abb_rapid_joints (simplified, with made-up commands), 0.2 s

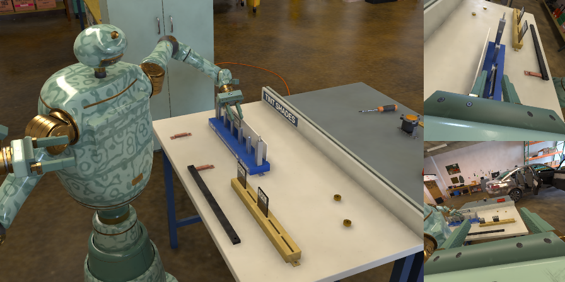R joints -3 48 74 132 -76 99 -47, 255 -349 478, 59 81 -7, 81 -58 3, 110. L joints 78 118 -111 91 -33 64 -129, 250 572 147, 63 -50 -60, -63 -78 -1, 32. Torso joints 390. Base. Camera 1016 -932 1025, -44 74 -51, 86 50 -2
T_ROB_R: MoveAbsJ [-2.7,47.8,74.1,131.6,-76.5,99.0,-47.5], v10, fine, tool0;
T_ROB_R: g_MoveTo 110.0;
T_ROB_L: MoveAbsJ [78.4,117.9,-110.9,91.5,-32.6,63.9,-128.6], v10, fine, tool0;
T_ROB_L: g_MoveTo 32.3;
Set_torso [390.2];
Set_base [0.0,0.0,0.0];

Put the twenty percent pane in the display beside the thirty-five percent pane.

T_ROB_L: MoveAbsJ [75.5,120.2,-105.1,94.4,-34.4,64.6,-124.7], v150, fine, tool0;
